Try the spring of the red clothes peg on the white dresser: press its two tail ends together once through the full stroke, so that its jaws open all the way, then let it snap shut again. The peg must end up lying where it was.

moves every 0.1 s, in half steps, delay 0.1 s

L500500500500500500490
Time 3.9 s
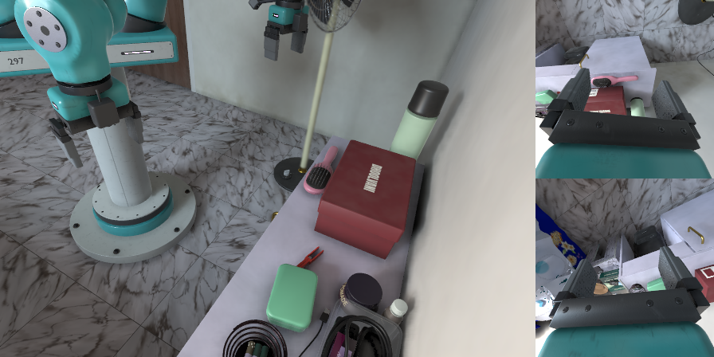C540 R440581359500600499569500572094 L519567456500600500570500572094

L501502496500504500500
L506504489500510497500
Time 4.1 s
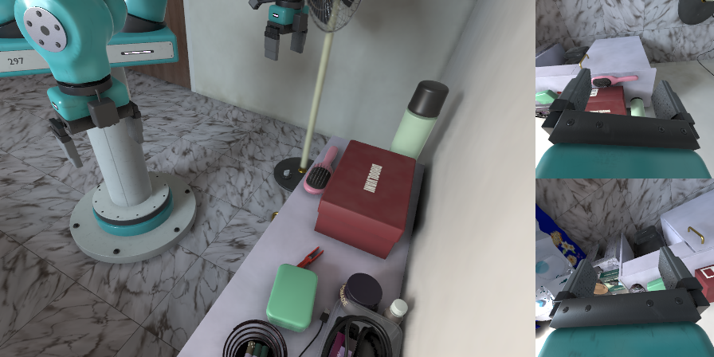C540 R440581359500600499569500572094 L519567455500600500570500571084

L514506472500522494500
L523510455501536493500
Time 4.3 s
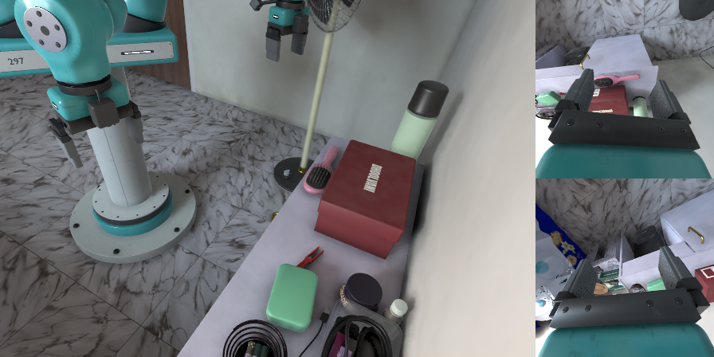C540 R440581359500600499569500572094 L520568453502600500576499565084

L529512438502548490500
L529516427502558487500
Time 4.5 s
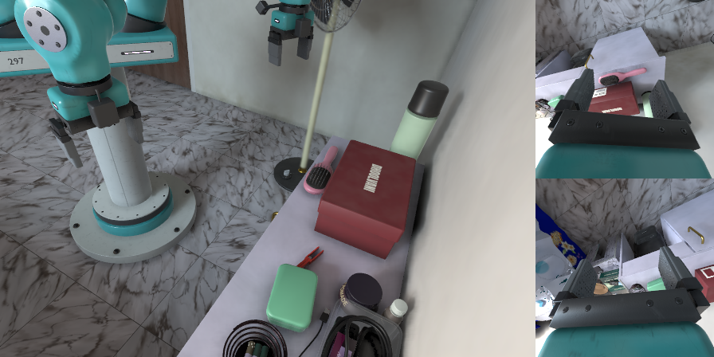C540 R440581359500600499569500572094 L523570446505600500586495550084

L528516422503564486500
L525518417504566484500
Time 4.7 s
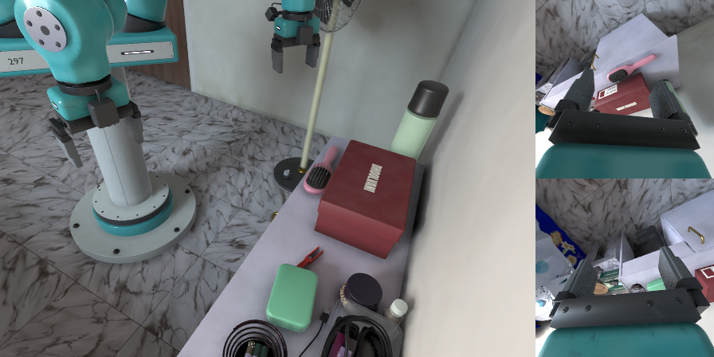C540 R440581359500600499569500572094 L526571440509600500593492535084

L521518415506566483500
L516516417506568483500
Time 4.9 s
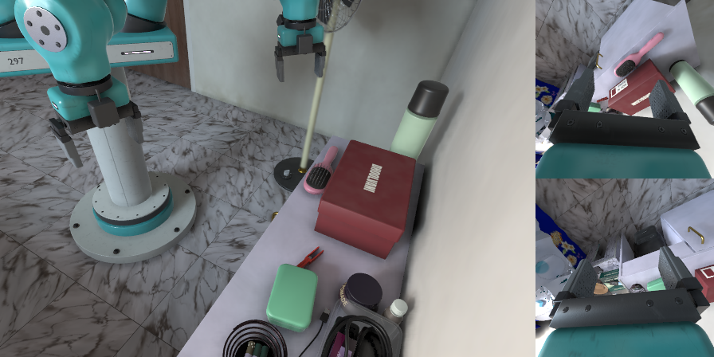C540 R440581359500600499569500572094 L529574428516599499599484503084

L512516418506566483500
L509518418506566483500
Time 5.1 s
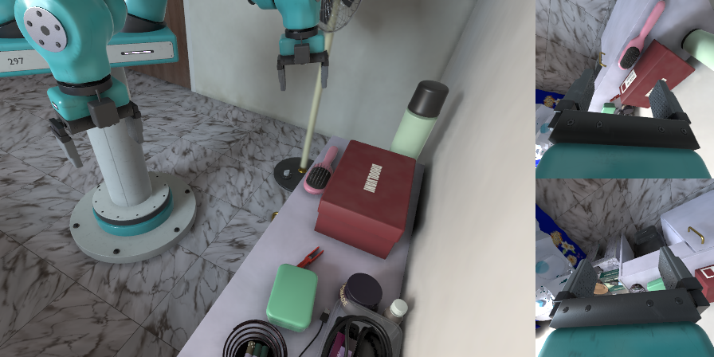C540 R440581359500600499569500572094 L530575419521598496595478478084

L505518414506566480500
L502518417507564479500
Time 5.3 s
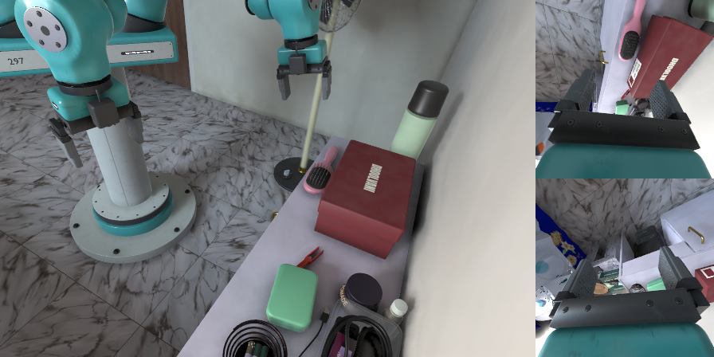C540 R440581359500600499569500572094 L530577410527596493585473454084

L497520414509566480500
L491522411509566480500
